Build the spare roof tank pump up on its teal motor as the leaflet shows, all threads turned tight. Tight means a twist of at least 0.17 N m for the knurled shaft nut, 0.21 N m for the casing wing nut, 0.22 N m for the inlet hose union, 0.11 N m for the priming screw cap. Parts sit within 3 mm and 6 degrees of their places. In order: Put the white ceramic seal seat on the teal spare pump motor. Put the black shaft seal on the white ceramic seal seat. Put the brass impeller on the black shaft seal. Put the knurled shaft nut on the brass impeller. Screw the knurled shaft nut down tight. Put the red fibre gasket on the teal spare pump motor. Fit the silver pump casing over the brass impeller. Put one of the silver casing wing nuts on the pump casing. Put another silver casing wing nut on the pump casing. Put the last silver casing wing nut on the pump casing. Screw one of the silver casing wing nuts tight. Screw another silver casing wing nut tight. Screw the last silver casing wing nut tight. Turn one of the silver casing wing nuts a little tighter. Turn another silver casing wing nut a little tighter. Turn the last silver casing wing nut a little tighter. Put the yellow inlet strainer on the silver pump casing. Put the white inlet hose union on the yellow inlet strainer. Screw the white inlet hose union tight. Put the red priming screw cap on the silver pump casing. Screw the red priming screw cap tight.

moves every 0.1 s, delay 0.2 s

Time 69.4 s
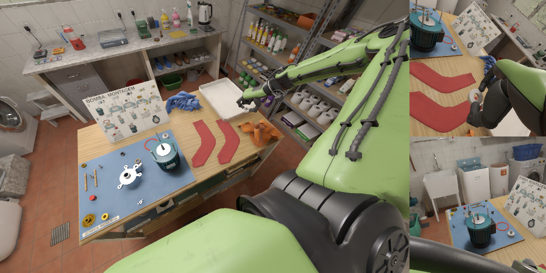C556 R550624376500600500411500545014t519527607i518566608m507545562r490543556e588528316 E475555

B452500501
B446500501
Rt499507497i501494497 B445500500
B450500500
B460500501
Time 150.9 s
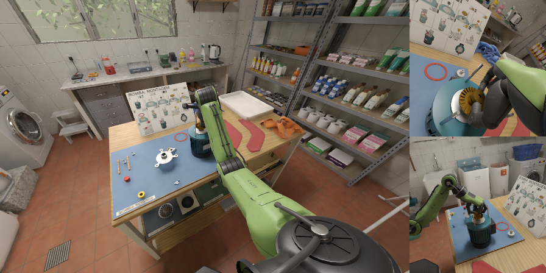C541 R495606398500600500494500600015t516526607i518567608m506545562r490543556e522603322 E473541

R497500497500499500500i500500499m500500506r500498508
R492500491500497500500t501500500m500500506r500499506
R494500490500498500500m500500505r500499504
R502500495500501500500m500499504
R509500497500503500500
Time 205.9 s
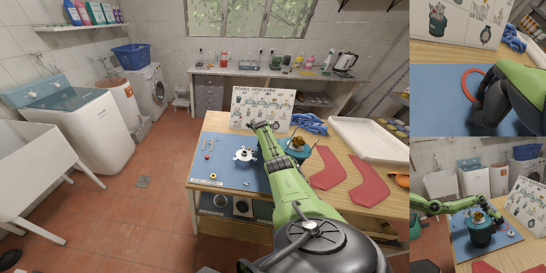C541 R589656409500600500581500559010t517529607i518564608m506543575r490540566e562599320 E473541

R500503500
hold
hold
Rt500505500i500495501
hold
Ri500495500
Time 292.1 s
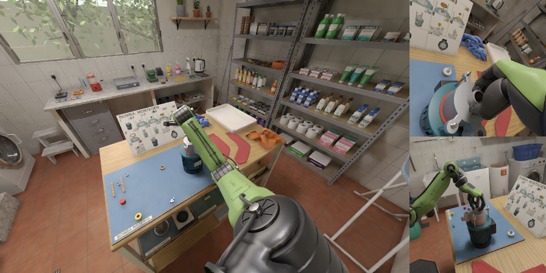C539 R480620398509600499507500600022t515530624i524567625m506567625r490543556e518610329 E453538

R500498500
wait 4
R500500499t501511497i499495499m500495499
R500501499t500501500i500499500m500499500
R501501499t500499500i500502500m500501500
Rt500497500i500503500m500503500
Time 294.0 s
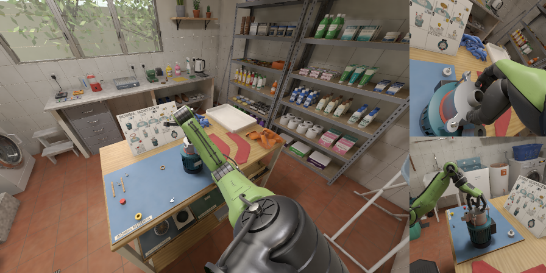C539 R480620398509600499507500600050t515517624i523585625m507577626r490540565e518610329 E453538

R500477500i500492500
R500487500
hold
hold
hold
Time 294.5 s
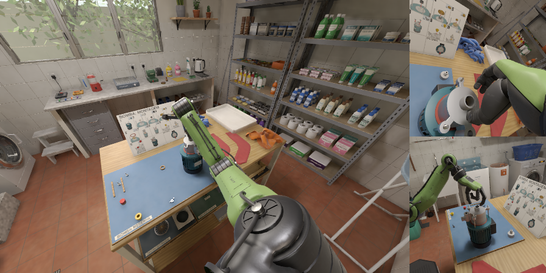C539 R480611398509600499507500600046t515516624i523578625m507577626r490540566e517606332 E453538

hold
hold
R499500500
hold
R499500500
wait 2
Rt500499501i500501501m500499499
Rt500493501i499508502m499490495
Rt500483501i496518501m498475480
Rt500477499i493523498m499469461
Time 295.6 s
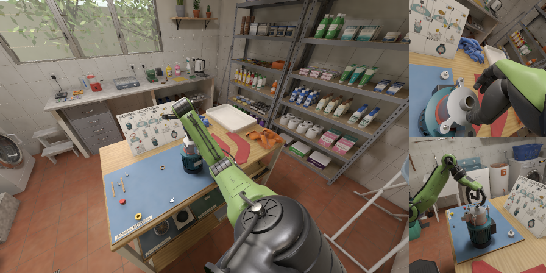C539 R480612398509600499507500600047t515516625i523579626m506576625r490540566e516606332 E453538

Rt500479498i494519497m501480462
Ri496510497m501491474
Rm501499488
Rm500499494
Rm500500496
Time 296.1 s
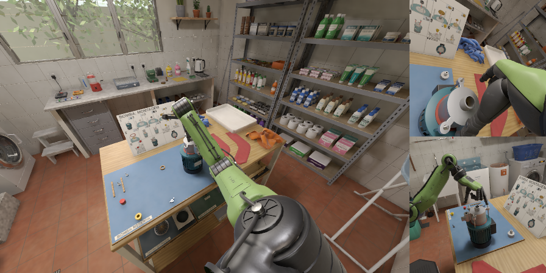C539 R480612398509600499507500600070t515489623i516605624m506544580r490540566e516606332 E453538

hold
hold
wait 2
R496500490502497500500t500511501i499486502
R493501480504495500500t500516500i499481496
R492502475508491501500t500514498i500483494
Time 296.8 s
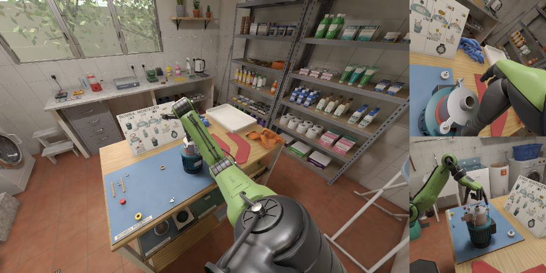C539 R480612398509600499507500600070t515489623i516605624m506543574r490540566e516606332 E453538

R492502474511489501500t500510493i501487483
R492504475512488501500t501511486i502489487
R492505478512487502500t501510485i501490491
R493505479512487502500t501512489i501491498
R493506479511488503500t501511495i501495500
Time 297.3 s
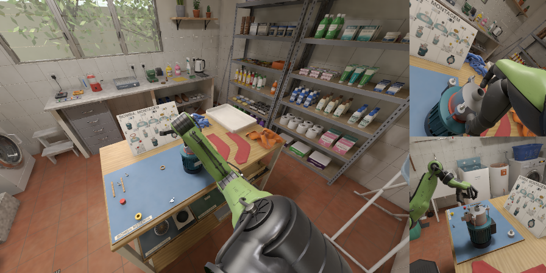C539 R475613386505598519488482598033t516512614i516577608m506543574r490540566e523616324 E453538

R493507479511488503500t499501500i500499500
R493508479511487504500t500503499i501494498m500500498r500500498
R493510477510486504500t500501500i500499500m501500500r500500501
R492513474508485504500t501503499m500500501r500500501
R489519468505485504500i500500501m500500501r500500501
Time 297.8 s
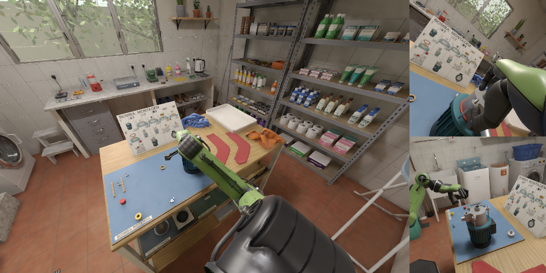C539 R472616375493592539467461586019t516521607i517568607m506543573r490540565e538624313 E453538

R487526463501486503500t501501500i500501500
R487533462499487502500t500501500
R487537465498488501500
R488541469496491499500
R490544473494494497500
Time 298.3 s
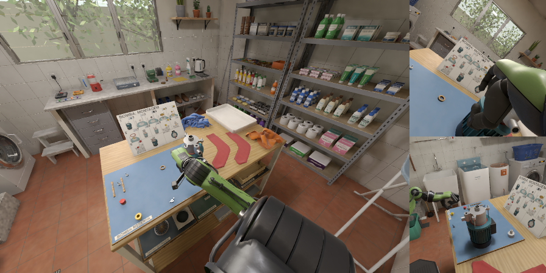C539 R466629358478589540449454573017t517524606i517569607m506543574r490540566e550630298 E453538

R491541479490499495500
R492535485487502492500
R493530490485504491500
R494529492485504490500
R495531493485504490500
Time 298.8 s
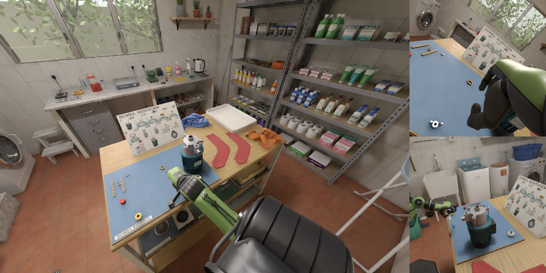C539 R461650346485596524442472577017t517524606i517570607m506543574r490540566e542638280 E453538

R495534494486504491500
R496530496490503494500
R498524497494501497500
R499513498
R500504499
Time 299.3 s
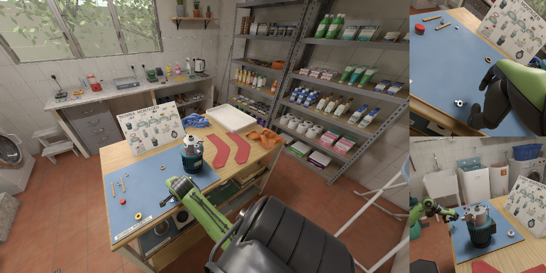C539 R460666342500600501445499584017t517524606i517570607m506543574r490540566e530640279 E453538

hold
hold
R495508498500498500500
R491517497500496500500
R492522497500496500500
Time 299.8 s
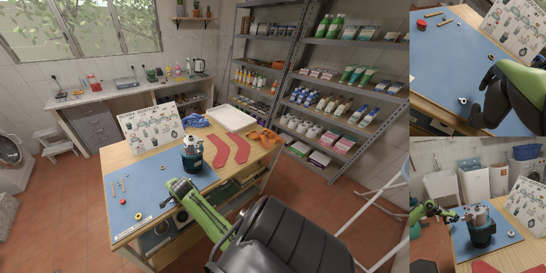C539 R459669342500600500445500583017t517524606i517570607m506543574r490540566e529640278 E453538

R497523499
R500520500500499500500
R500515500
R500509500
R500505500
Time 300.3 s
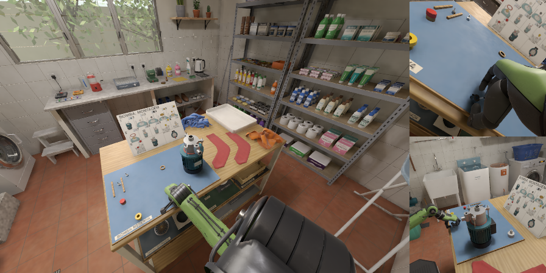C539 R457680341500600500441500581017t517524606i517570607m506543574r490540566e527641275 E453538

R500502500
hold
Rt500504500i500496500
Rt500505500i500495500
R500501499
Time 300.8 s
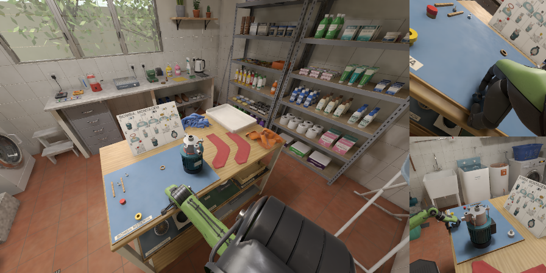C539 R457682341500600500441500581017t517524606i517570607m506543574r490540566e527641275 E453538

Ri501495500
Ri501495500
Rt501502500i501495500
Rt500503500i500495500
Rt500503500i500495500
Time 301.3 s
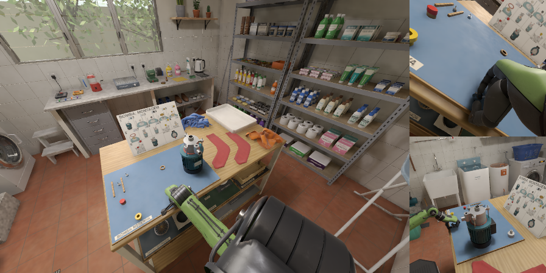C539 R457682341500600500441500581008t517530606i518562608m506543574r490540566e527641275 E453538

Rt500504500i500498500
Ri500501500
Rt500500499i500498499
Rt501502498i501495498m500500499r500500498
Rt501504497i502493496m500500497r500500497
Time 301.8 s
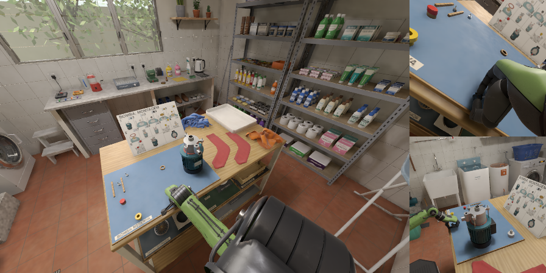C539 R457682341500600500441500581003t517533607i518559608m506543574r490540566e527641275 E453538

Ri501494497m500500497r500500497
Rt500505498i501493497m500500497r500500497
Rm500500497r500500497
Rm500500497r500500497
Rm500500497r500500497
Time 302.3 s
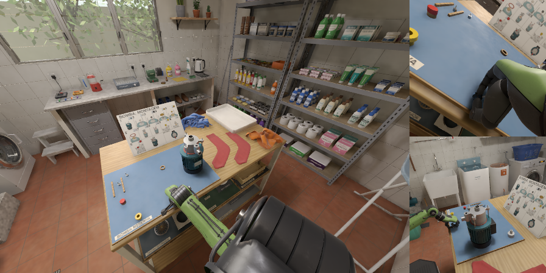C539 R457682341500600500441500581002t518534606i519557608m506544570r490540562e528641275 E453538

hold
R500500500m500500497r500501497
R500494500
R500487500501500501500
R500476500505499504500m500501498r500501499
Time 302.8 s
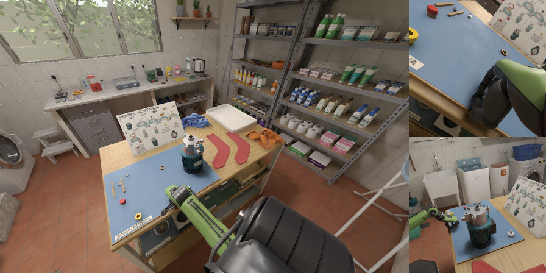C539 R457682341500600500441500581002t518534606i519557608m506544565r490541557e528641275 E453538

R501469499509497507500
R502469498512496509500
R502471498512496510500r500501499
R501468498512496510500
R501464498512496510500
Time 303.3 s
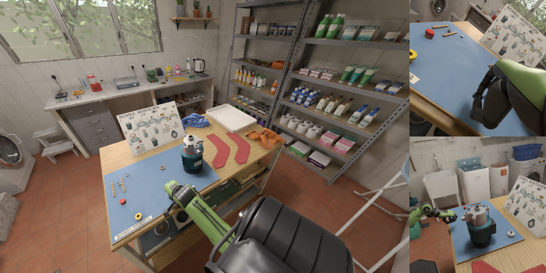C539 R457668341489598514438483577002t518534606i519557608m506545563r490542556e533641272 E453538

R501466498509497508500
R500472499506499505500
R500483500
hold
hold
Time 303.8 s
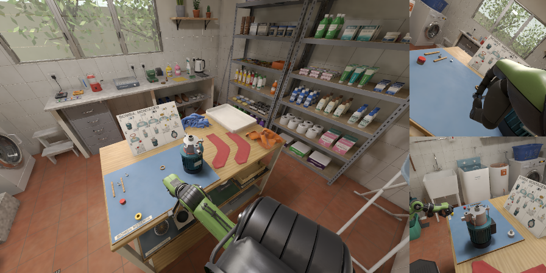C539 R457651341475592529439462569002t518534606i519557608m506545563r490543555e541640271 E453538

hold
B500500501
B500500510
B500500526
R498500499 B500500543
R498500499500500500500 B500500556
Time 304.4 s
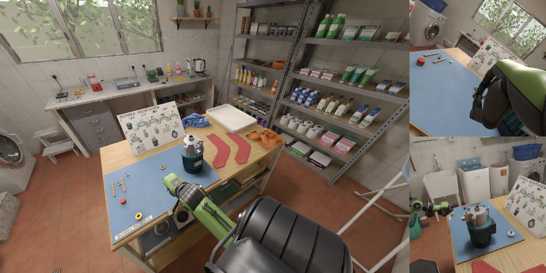C539 R457650341475593529439462569002t518534606i519557608m506545563r490543555e541640271 E453538

B500500564
R499500500 B500500565
B500500560
B500500549
R501500500 B500500534
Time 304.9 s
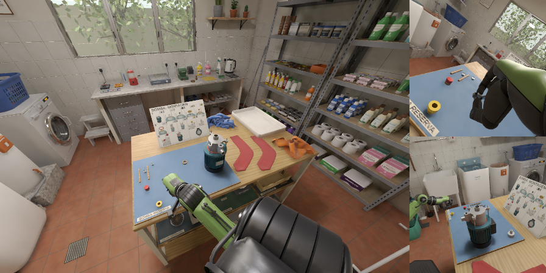C539 R457650341475593528439462569002t518534606i519557608m506545563r490543555e541640271 E453538

B500500516
hold
R501500500
hold
hold
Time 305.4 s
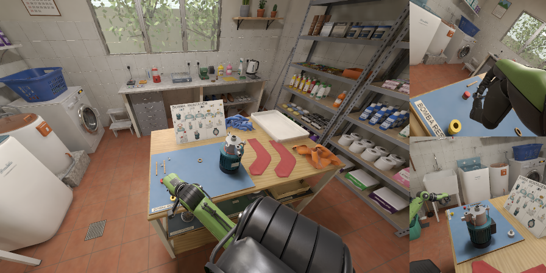C539 R457651341475593529439462569002t518534606i519557608m506545563r490543555e541640271 E453538

hold
R509498509500502500500
R520495518501505500500
R529491526502506501500
R534487532503507502500
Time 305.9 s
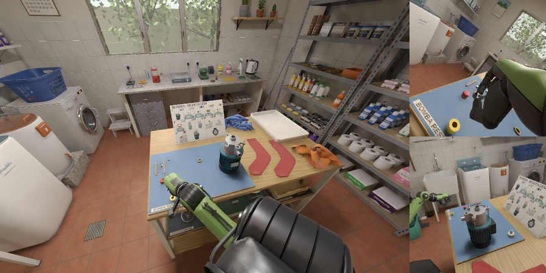C539 R458650342475592529440462570002t518534606i519557608m506545563r490543555e544639273 E453538

R536485533504505503500
R535485532504501503500
R531486529504497502500
R525487525502494501500
R518490520500497499500
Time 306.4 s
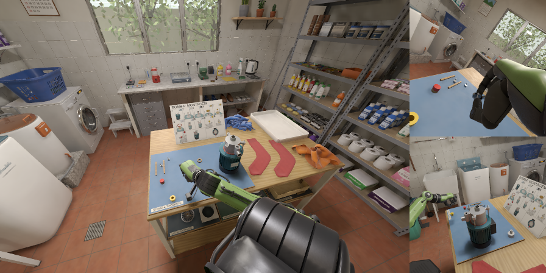C539 R476644358474590536447456573002t518534606i519557608m506545563r490543555e570621295 E453538

R514491516499502498500
R513492514498509498500
R515492515498515498500
R517491517499518499500
R520489519499518499500
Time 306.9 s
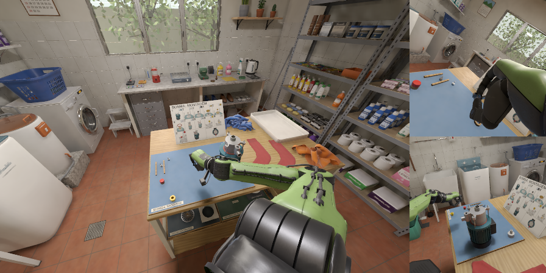C539 R486639369475590535447457573002t518534606i519557608m506545563r490543555e582595312 E453538

R522489521500518499500
R524488523501518500500
R527486526502518500500
R529485528503518500500
R529485528504517500500
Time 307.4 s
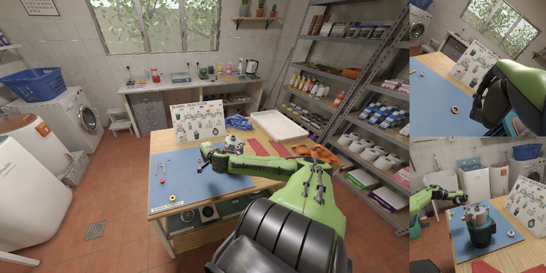C539 R498633379489591540474458587002t518534606i519557608m506545563r490543555e581589317 E453538

R527486527505517500500
R519490519502518500500
R510494511499518500500
R506494509497517500500
R507493510496517500500
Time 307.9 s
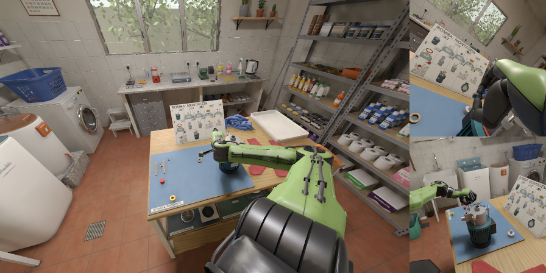C539 R512627393502588547503453588002t518534606i519557608m506545563r490543555e579586320 E453538

R509494510495517501500
R510495510495516502500
R510495510494516502500
R510495509493516503500
R509495509493516503500
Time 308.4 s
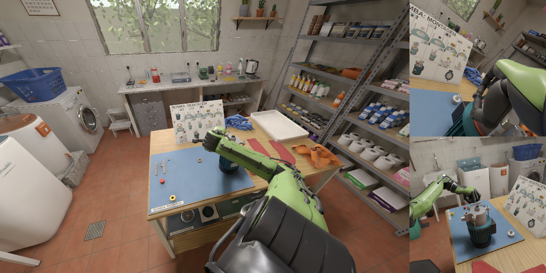C539 R517624398513592536532462587002t518534606i519557608m506545563r490543555e565603321 E453538

R509495509494516504500
R510495509494516504500
R510496509494516505500
R510496509494515505500
R510496509495515505500
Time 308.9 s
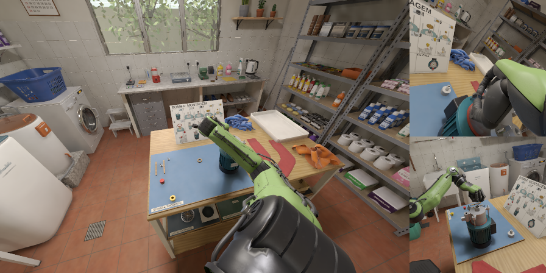C539 R522622403515597519559476577002t518534606i519557608m506545563r490543555e552605327 E453538

R510495510495516506500
R512495510495516506500
R514495512496515506500
R516495514496515506500
R515496513497512505500
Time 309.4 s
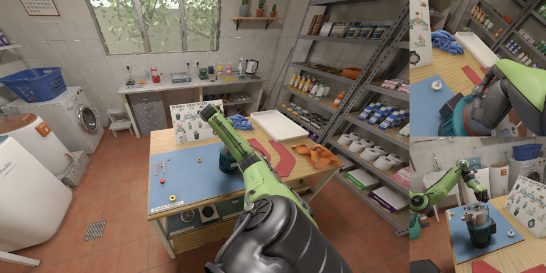C539 R527620408507600505581491558002t518534606i519557608m506545563r490543555e543600333 E453538

R512498509499507503500
R507499505500503501500
hold
hold
hold
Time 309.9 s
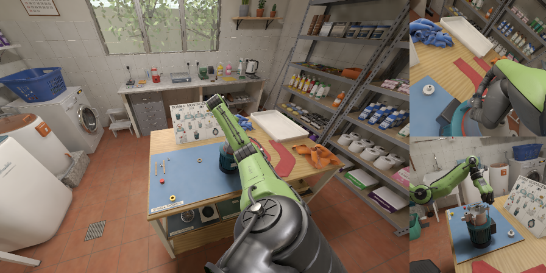C539 R533619413500600500590500543002t518534606i519557608m506545563r490543555e539594338 E453538

R502502498500502500500
R504504498500503500500
R503505498500503500500
R501505499
R499505500
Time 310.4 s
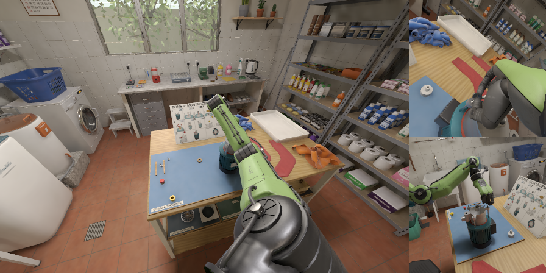C539 R534620413500600500591500540002t518534606i519557608m506545563r490543555e539594338 E453538

R499504500
R500504499
R500504499
R500505500500500500500
R500504501
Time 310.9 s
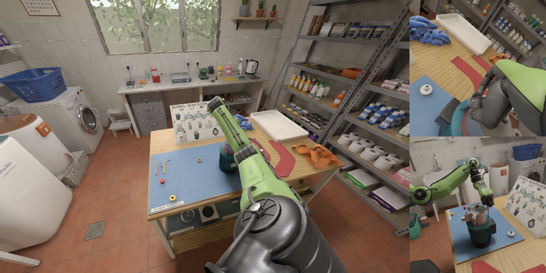C539 R534622413500600500592500539002t518534606i519557608m506545563r490543555e539595337 E453538

R499504501
R499503501
R500503501500501500500
hold
R500500501500500500500
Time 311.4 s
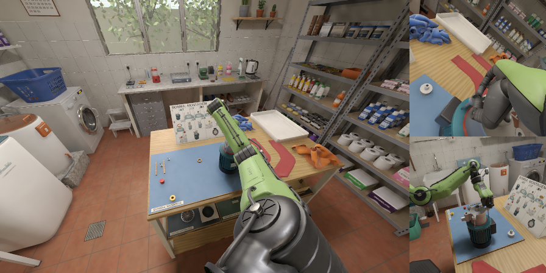C539 R534624413500600500592500539002t517534606i519557608m506545563r490543555e539596337 E453538

hold
Rt501503499i501494497
R499500501t500501500i500498499
Rt500499500i500501500
R499497501500499500500t500498500i500502500
R500493501t500496501i500504500
R500485500500498500500t500495500i500504499
R500480499500498500500t500495499i499507499m500499505r500498505
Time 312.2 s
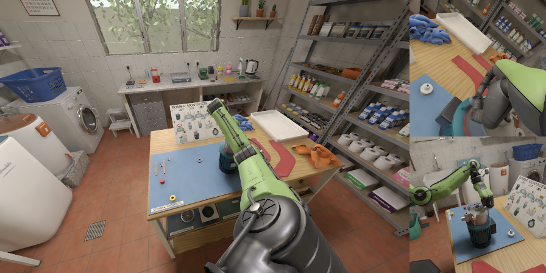C539 R534623413500600500592500540005t517532607i518559608m506545563r490543555e539596337 E453538

R500485499t500498499m500498507r500498507
Rm500499507r500498508
Rm500500506r500499506
Rm500501504
R500499500t500497500i499503500r500500502
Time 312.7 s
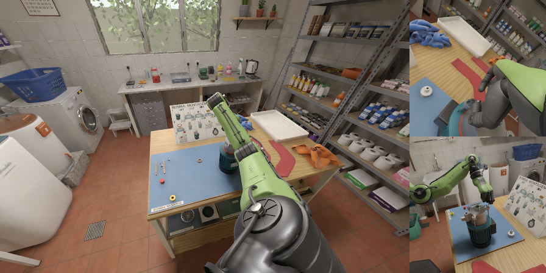C539 R534617413500600500591500541013t517527606i517566607m506543570r490540563e539593338 E453538

R500494499500499500500
R500490499i500502500m500500501
R500492499
hold
hold
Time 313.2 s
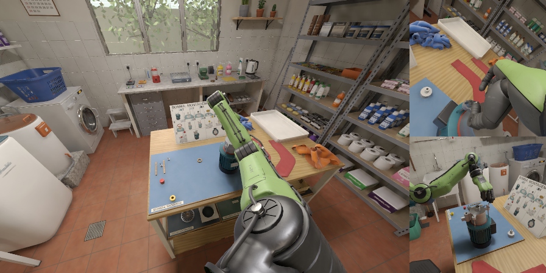C539 R534614413500600500591500542017t517524606i517569607m506544574r490540566e539593338 E453538

hold
B500500504
B500500516
B500500532
R497500500 B500500548
R496500500500499500500 B500500559
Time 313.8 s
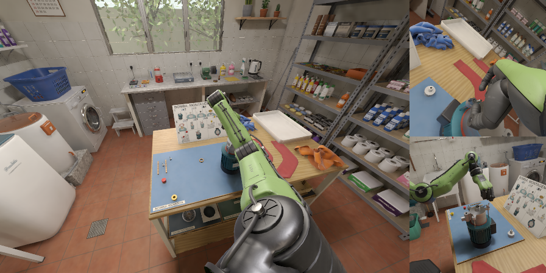C539 R534614413500600500591500542017t517524606i517569607m506544574r490540566e540592338 E453538

B500500566
B500500569
B500500568
B500500562
B500500551
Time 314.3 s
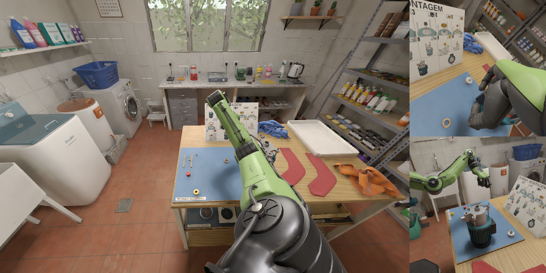C539 R533614413500600500590500543017t517524606i517569607m506544574r490540566e542592337 E453538

B500500538
B500500521
R502499500
R503499500500501500500
hold
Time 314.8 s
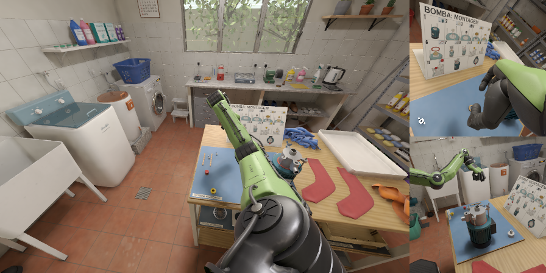C539 R534614413500600500590500543017t517524606i517569607m506544574r490540566e540592338 E453538

R500500500500500500500
hold
hold
hold
R497506502501496499500
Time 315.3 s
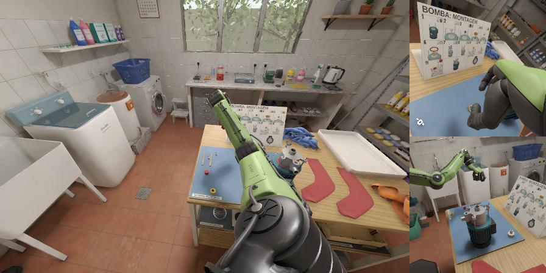C539 R534614413500600500591500542017t517524606i517569607m506544574r490540566e540592338 E453538

R494512505501492498500
R492516506502488496500
R492517505503486495500
R493517504504485494500
R494516504505484494500
